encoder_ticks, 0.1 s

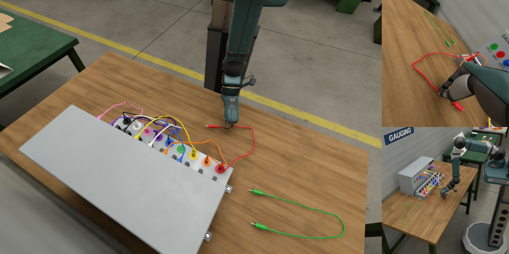R joints -15 69 115 -41 -4, 497 128 835, 1 -4 -100, 95 30 0, 0, tips 14 41 124, 17 50 125, 7 44 64. Torso joints 828. Camera 929 135 1447, -51 -20 -83, -35 94 -1
1882,2831,3361,1577,2007,0,14,41,124,17,50,125,7,44,64,828

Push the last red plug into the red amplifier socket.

1883,2813,3374,1582,2006,10,15,28,124,15,66,125,7,45,72,829
